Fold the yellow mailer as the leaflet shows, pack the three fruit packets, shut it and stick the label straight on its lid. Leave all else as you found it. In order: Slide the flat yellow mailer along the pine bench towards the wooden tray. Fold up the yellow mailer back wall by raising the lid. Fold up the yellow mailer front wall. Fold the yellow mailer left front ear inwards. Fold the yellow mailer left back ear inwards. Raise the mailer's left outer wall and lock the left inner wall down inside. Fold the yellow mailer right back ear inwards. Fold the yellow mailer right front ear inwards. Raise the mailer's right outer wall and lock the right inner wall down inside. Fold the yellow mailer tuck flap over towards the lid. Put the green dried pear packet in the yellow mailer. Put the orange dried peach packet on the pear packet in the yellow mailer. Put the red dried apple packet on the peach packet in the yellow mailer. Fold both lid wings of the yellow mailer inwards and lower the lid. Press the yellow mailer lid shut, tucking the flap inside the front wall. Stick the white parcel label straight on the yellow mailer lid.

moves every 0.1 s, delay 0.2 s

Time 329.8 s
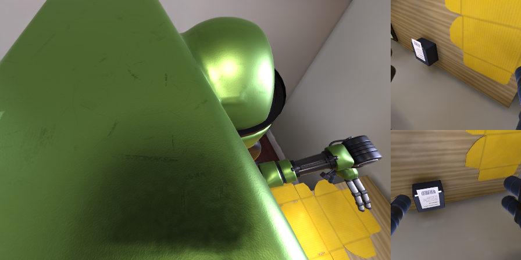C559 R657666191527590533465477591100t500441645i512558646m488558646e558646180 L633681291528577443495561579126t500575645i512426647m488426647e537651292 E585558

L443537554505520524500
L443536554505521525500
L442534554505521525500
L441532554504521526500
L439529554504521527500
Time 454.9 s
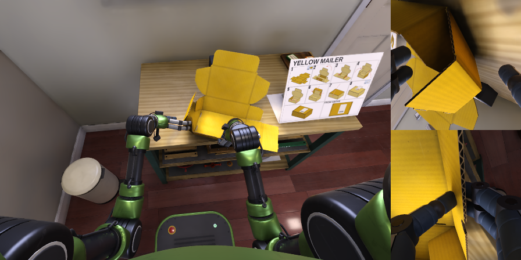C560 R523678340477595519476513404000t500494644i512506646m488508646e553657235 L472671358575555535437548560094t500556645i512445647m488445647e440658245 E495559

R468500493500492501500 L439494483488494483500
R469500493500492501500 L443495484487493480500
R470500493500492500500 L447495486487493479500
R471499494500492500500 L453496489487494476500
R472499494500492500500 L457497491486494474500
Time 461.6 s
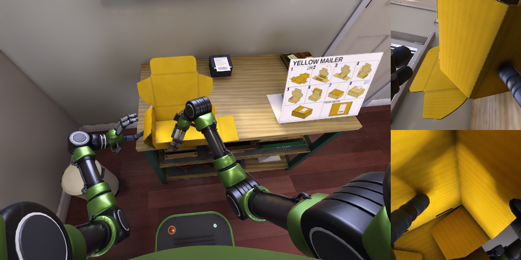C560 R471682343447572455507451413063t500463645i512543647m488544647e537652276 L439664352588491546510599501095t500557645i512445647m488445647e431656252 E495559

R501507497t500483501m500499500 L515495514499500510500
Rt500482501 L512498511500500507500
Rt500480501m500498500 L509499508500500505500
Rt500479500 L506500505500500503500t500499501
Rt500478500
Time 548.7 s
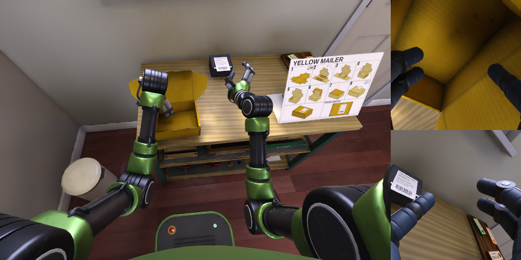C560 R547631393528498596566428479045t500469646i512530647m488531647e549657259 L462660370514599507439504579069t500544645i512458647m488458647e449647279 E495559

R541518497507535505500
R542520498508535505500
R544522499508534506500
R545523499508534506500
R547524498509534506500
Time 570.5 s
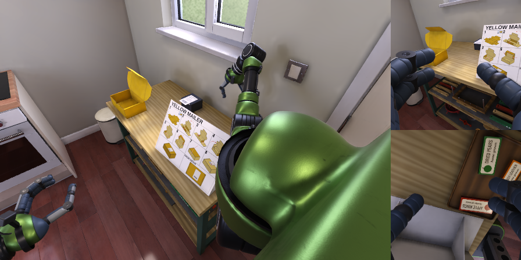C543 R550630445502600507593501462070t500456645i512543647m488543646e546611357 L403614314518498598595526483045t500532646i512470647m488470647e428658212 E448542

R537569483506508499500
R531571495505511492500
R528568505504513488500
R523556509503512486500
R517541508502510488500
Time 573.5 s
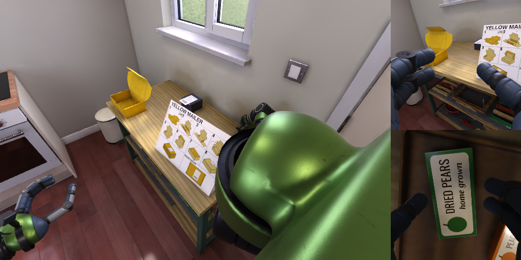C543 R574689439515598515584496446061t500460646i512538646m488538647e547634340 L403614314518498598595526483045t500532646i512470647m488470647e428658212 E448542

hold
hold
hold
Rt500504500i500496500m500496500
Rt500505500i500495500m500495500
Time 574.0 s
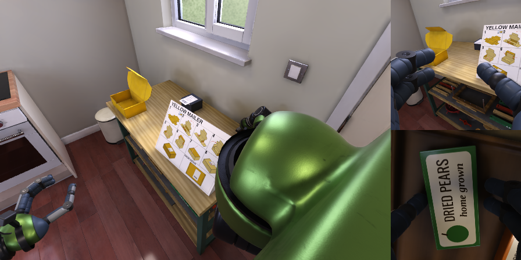C543 R574692439515598516584496446061t500460645i512538646m488538647e547634341 L403614314518498598595526483045t500532646i512470647m488470647e428658212 E448542

Ri500495500
Rt500505500i500495500m500495500
Rt500505500i500496500m500495500
Rt500503499i500498500m500497499
Rt500507499i500495499m500495499
Rt500510498i500493499m500493499
Rm500493499
Rt500510498i500491498m500492498
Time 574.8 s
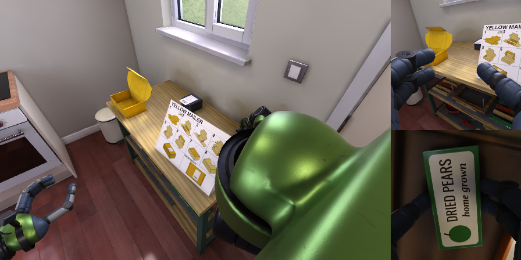C543 R574692439515598515584496446049t500467645i512533646m488533646e547634341 L403614314518498598595526483045t500532646i512470647m488470647e428658212 E448542

Rm500491499
Ri500491499
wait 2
R500496499
R499491498
R498481497501501503500
R495472495501502506500
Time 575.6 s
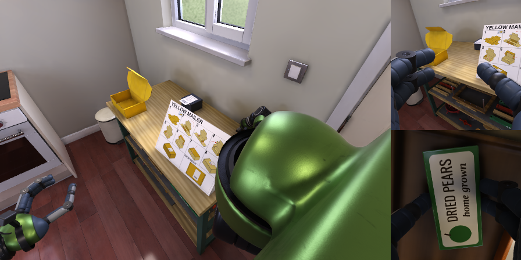C543 R574692439515598515584496446048t500467645i512532647m488532647e547634340 L403614314518498598595526483045t500532646i512470647m488470647e428658212 E448542

R490462489502504513500
R483456482502505519500
R477447476502506525500
R473439473501505528500t500510499m500489498
R471431474499504528500
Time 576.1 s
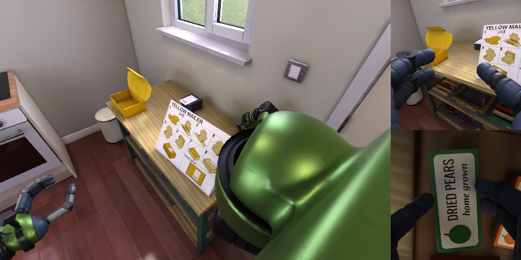C543 R568677434498598517580512441045t500468645i512528646m488533647e548637336 L403614314518498598595526483045t500532646i512470647m488470647e428658212 E448542

R471426477496503526500
R472422483492502521500t500508498m500491498
R474419491489502516500t500507498i500496499m500492498
R476417499486503511500t500506499i500497500
R477417505484504507500i500497499m500491498
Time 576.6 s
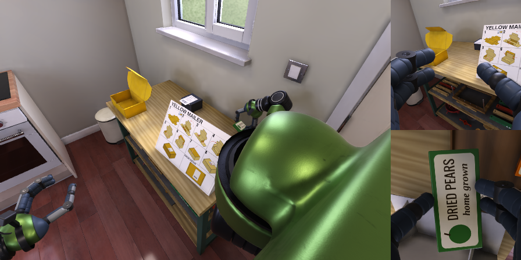C543 R555645427466593511568533435045t500468645i512528646m488533647e551636337 L403614314518498598595526483045t500532646i512470647m488470647e428658212 E448542

R477417509483505504500t500508499i500496499m500490498
R476418511483506502500
R475420512485507501500
R476425511486508500500
R480438508489507499500
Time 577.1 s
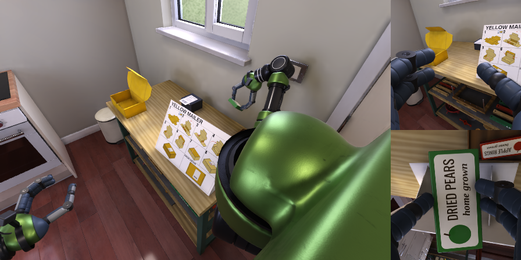C543 R547616430461592495562522425045t500468645i512528646m488533647e552616353 L403614314518498598595526483045t500532646i512470647m488470647e428658212 E448542

R485454504492505499500
R491473502
R496486500
hold
R500498498
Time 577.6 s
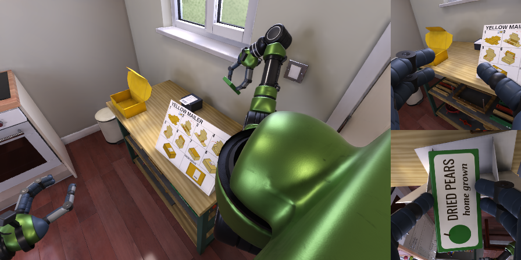C543 R541599433461591487557513419045t500468645i512528646m488533647e550602360 L403614314518498598595526483045t500532646i512470647m488470647e428658212 E448542

hold
hold
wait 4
B501500500
B505500500
R500499498 B511501500
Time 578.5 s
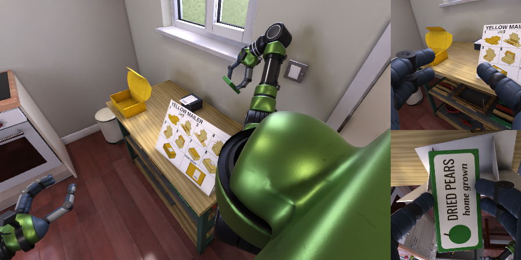C543 R541599432461591487557513419045t500468645i512528646m488533647e550602360 L403614314518498598595526483045t500532646i512470647m488470647e428658212 E448542

B518501499
B524501499
B530502499
B535502499
B540502498
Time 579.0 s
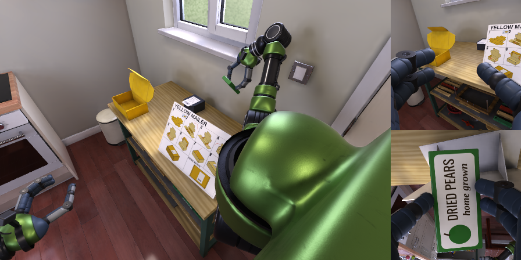C543 R540599433461591487557513419045t500468645i512528646m488533647e549602360 L403614314518498598595526483045t500532646i512470647m488470647e428658212 E448542

B544502498
B549503498
B553503498
B556504497
B559504497
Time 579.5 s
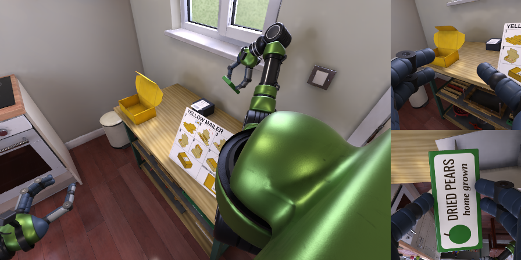C543 R541599433461591487557513419045t500468645i512528646m488533647e552602359 L403614314518498598595526483045t500532646i512470647m488470647e430658211 E448542

B561504497
B563503498
B564504498
B565504497
B565504497
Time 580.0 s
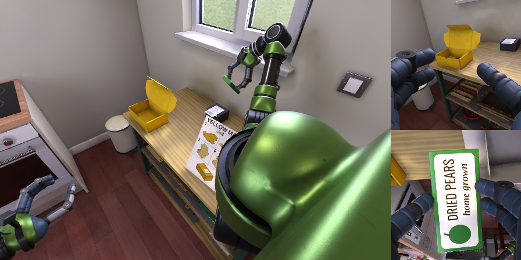C543 R541599432461591487557513419045t500468645i512528646m488533647e550602360 L403614314518498598595526483045t500532646i512470647m488470647e428658212 E448542

B564503497
B563504498
B561504497
B559504497
B556503498
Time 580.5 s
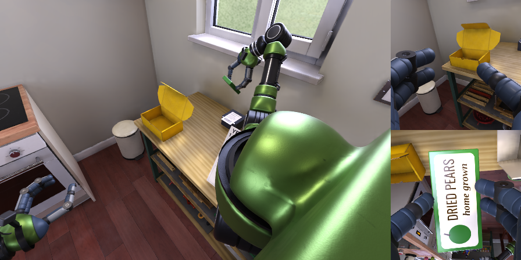C543 R541599432461591487557513419045t500468645i512528646m488533647e550602360 L403614314518498598595526483045t500532646i512470647m488470647e428658212 E448542

B553503498
B549502498
B544502498
B539502499
B534503498
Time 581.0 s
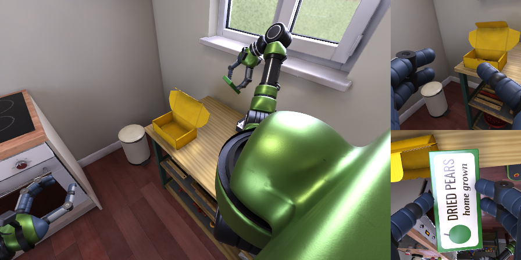C543 R541599432461591487557513419045t500468645i512528646m488533647e551602360 L403614313518498598595526483045t500532646i512470647m488470647e429658212 E448542

B529502498
B524501499
B518501500
B511501500
B505501500
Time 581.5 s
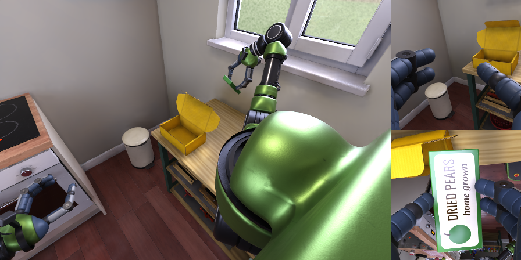C543 R541599432461591487557513419045t500468645i512528646m488533647e551602360 L403614313518498598595526483045t500532646i512470647m488470647e429658212 E448542

hold
hold
hold
hold
hold
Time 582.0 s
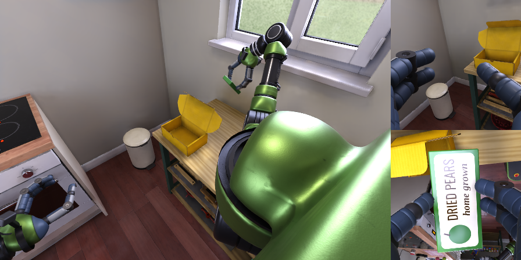C543 R541599432461591487557513419045t500468645i512528646m488533647e550602360 L403614314518498598595526483045t500532646i512470647m488470647e428658212 E448542

hold
hold
hold
hold
hold
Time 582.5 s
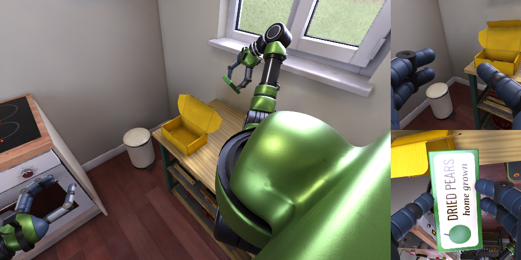C543 R541599432461591487557513419045t500468645i512528646m488533647e550602360 L403614314518498598595526483045t500532646i512470647m488470647e428658212 E448542

R491501499500499499500
R479505499500498498500
R460510499501496496500
R443515498502495493500
R429517495503494491500
R421520492504494489500
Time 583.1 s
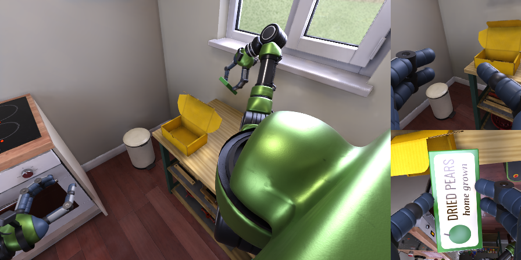C543 R533601433464592486560512421045t500468645i512528646m488533647e543605361 L403614314518498598595526483045t500532646i512470647m488470647e428658212 E448542

R419523490505496486500
R420528490507498484500
R424535491509499482500
R428543492510500482500
R433551494511499482500
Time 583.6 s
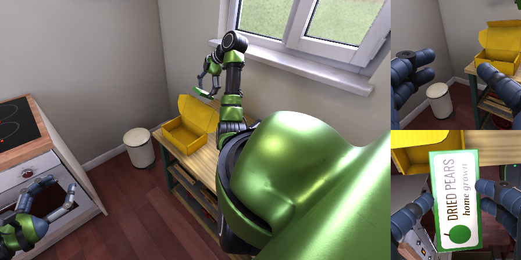C543 R503611431482598491566505425045t500468645i512528646m488533647e521617358 L403614314518498598595526483045t500532646i512470647m488470647e429658212 E448542

R439557497511499482500
R449563503511498483500
R460568509510497485500
R477572516508498488500
R493574522506499491500
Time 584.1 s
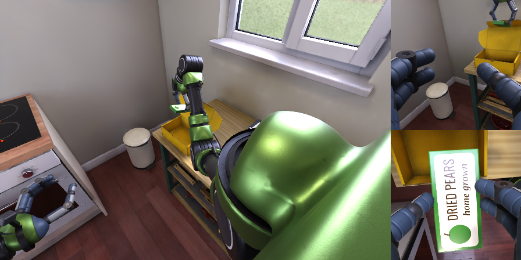C543 R479633431507600505567499426045t500468645i512528646m488533647e503630347 L403614314518498598595526483045t500532646i512470647m488470647e429658212 E448542

R508573527504500494500
R519571528502501497500
R522566523t500507499m500491499
R519562516501502500500
R512556508
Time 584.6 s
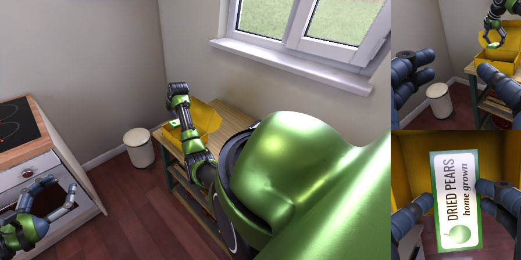C543 R478662441518598511568496427045t500468645i512528646m488533647e503635343 L404614314518498598595526483045t500532646i512470647m488470647e429658212 E448542

R507550503
R503541500
R502534499m500492499
R501524499
R501516499
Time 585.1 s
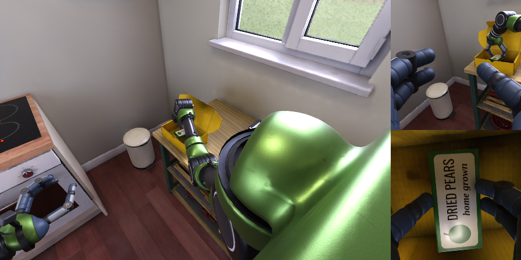C543 R482684444518598511567496426046t500468645i512528646m488533647e505637341 L403614314518498598595526483045t500532646i512470647m488470647e429658212 E448542

R500508499
hold
hold
hold
Ri500497499
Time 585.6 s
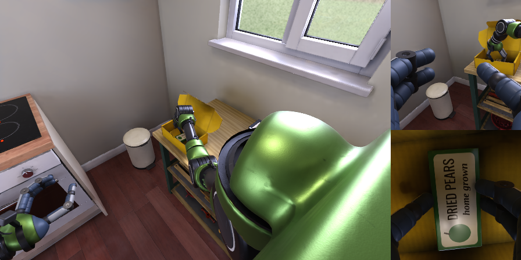C543 R482690444518598511567496426046t500468645i512528646m488533647e505637341 L403614314518498598595526483045t500532646i512470647m488470647e429658212 E448542

R500501499t500506499
R500503499
R500505499t500507498
R501505499i500496499m500491498
R501506499t500508498
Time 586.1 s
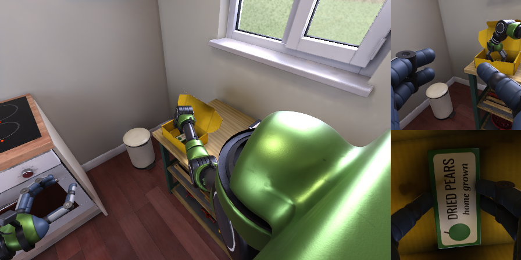C543 R482691444518598511567496426046t500468645i512529646m488533647e505637341 L403614314518498598595526483045t500532646i512470647m488470647e429658212 E448542

R500498498t500509498i500494499m500490498
R500498498
hold
hold
hold
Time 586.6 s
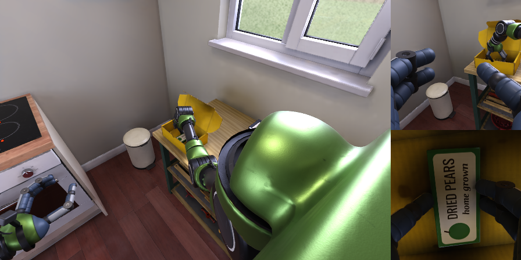C543 R482691444518598511567496426045t500468645i512529645m488533647e505637341 L403614314518498598595526483045t500532646i512470647m488470647e429658212 E448542

hold
Rt500505499i500497499m500495499
Rt500501500i500499500m500499500
R501498499t500499500i500501500m500501500
Rt500497500i500503500m500502500
Rt500496500i500504500m500503500
Rt500494500i500507500m500505500
Ri500507501m500504500
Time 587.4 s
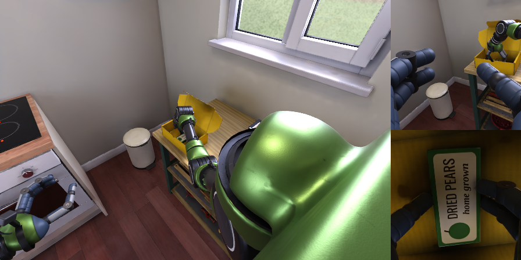C543 R482691444518598511567496426051t500465645i512531646m488535647e505637341 L403614314518498598595526483045t500532646i512470647m488470647e429658212 E448542

Rm500502500
hold
hold
Ri500501500
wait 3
R500495499t500495500i500505500m500505499
R500491499
R500483499m500504500
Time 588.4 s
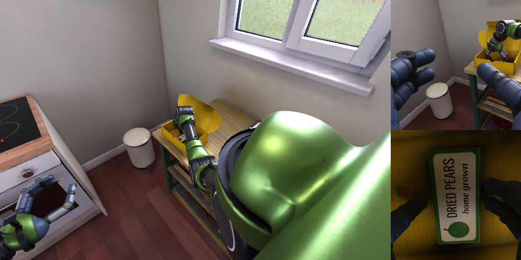C543 R482690444518598511567496426065t500458645i512540647m488541647e505637340 L403614314518498598595526483045t500532646i512470647m488470647e429658212 E448542

R500476499
R500467498
R500458498
R498450495499499499500
R496445491498498499500
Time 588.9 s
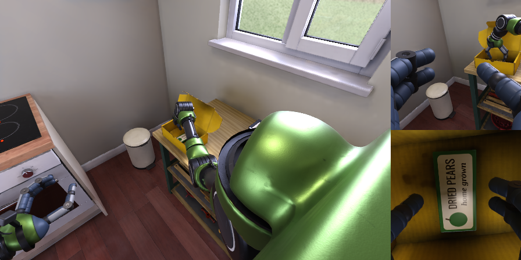C543 R482681444518598511567497426070t500456645i512543646m488543647e505637341 L403614314518498598595526483045t500532646i512470647m488470647e429658212 E448542

R491443481495496497500
R489443471493493496500
R492441464491490497500
R500440462491489498500
R515438467492490502500
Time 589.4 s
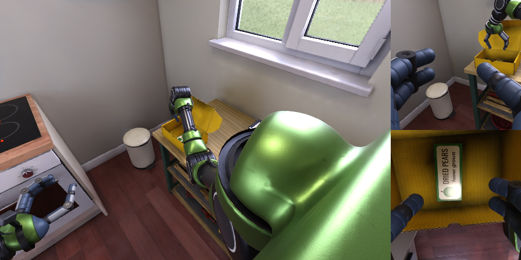C543 R479659437521598507571490431070t500456645i512543646m488543647e502634343 L403614314518498598595526483045t500532646i512470647m488470647e429658212 E448542

R530437476494491505500
R541439485497492508500
R546444492500493509500
R541456495501495508500
R532467497501496506500
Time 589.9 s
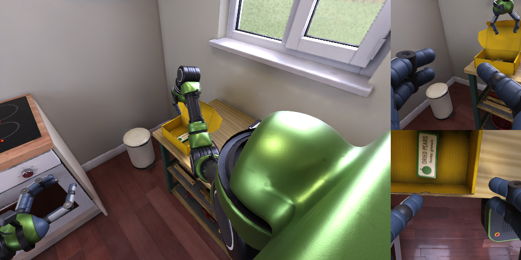C543 R489635428513599503580491441070t500456645i512543646m488543647e508630348 L403614314518498598595526483045t500532646i512470647m488470647e429658212 E448542

R519481498
hold
hold
hold
hold
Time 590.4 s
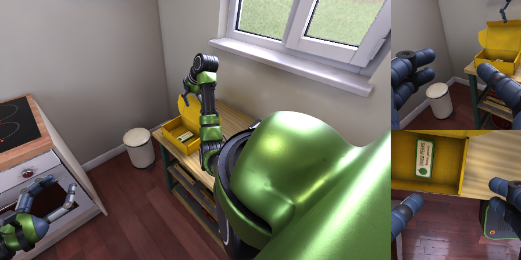C543 R497627427508600504583496444070t500456645i512543646m488543647e514628351 L403614314518498598595526483045t500532646i512470647m488470647e429658212 E448542

hold
B494500495
B484500485
R502498497 B472501474
B461501464
B451501456
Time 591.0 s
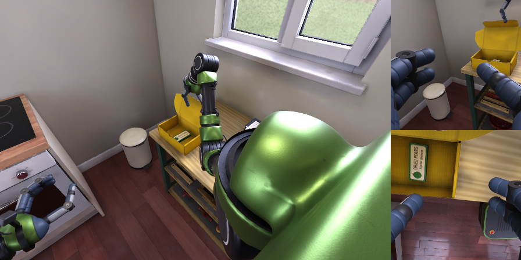C543 R498627427509600504583495444070t500456645i512543646m488543647e516628349 L404614313518498598595526483045t500532646i512470647m488470647e431658211 E448542

B443502449
B437503443
B434504439
B432504437
B432504437
